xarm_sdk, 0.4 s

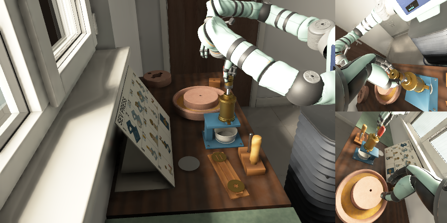R 553 -292 251, 0 0 -100, 57 82 0, 35, tips 13 16 105, 17 63 106, 3 63 105. L 527 1 266, 0 0 -100, 62 78 0, 27, tips 14 -20 104, 18 -61 106, 3 -59 105. Base. Camera 745 856 661, 0 -86 -52, -100 3 -5
right.set_servo_cartesian([553.1, -291.6, 250.7, 179.9, -0.2, 145.1])
right.set_gripper_position(364)
right.move_thumb(12.7, 15.7, 104.6)
right.move_index(17.5, 63.1, 105.8)
right.move_middle(3.5, 62.5, 105.4)
left.set_servo_cartesian([527.4, 0.8, 266.0, -179.8, 0.1, 141.5])
left.set_gripper_position(289)
left.move_thumb(14.0, -20.2, 104.4)
left.move_index(18.2, -60.9, 106.0)
left.move_middle(2.8, -59.4, 105.3)
base.move(0.0, 0.0, 0.0)

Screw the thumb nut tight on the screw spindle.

right.set_servo_cartesian([553.0, -291.5, 250.8, 179.9, -0.1, 145.1])
right.move_thumb(12.9, 15.3, 104.2)
right.move_index(17.5, 63.9, 105.4)
right.move_middle(3.5, 62.9, 105.1)
left.set_servo_cartesian([527.2, 0.9, 265.7, -180.1, 0.0, 145.0])
left.set_gripper_position(325)
left.move_thumb(13.0, -18.2, 104.4)
left.move_index(17.7, -60.9, 105.0)
left.move_middle(3.8, -61.4, 105.4)
